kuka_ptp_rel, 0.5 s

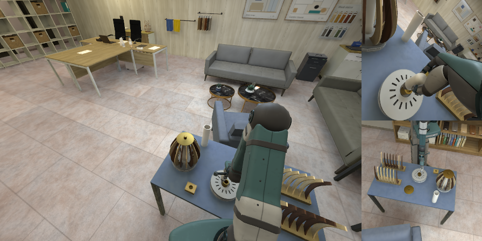R joints 22 45 138 -39 0, 438 -136 995, 0 0 -100, 93 -38 0, 20, tips 15 22 124, 15 69 125, 6 44 64. Torso joints 861. Base. Camera 24 168 1820, 75 -4 -66, -6 -100 0

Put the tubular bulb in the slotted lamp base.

PTP_REL {A1 3.07, A2 3.84, A3 -3.07, A4 -0.63, A5 0.06}
GRIP(4.5)
SET_middle({middle_x 0.0, middle_y 1.0, middle_z -1.5})
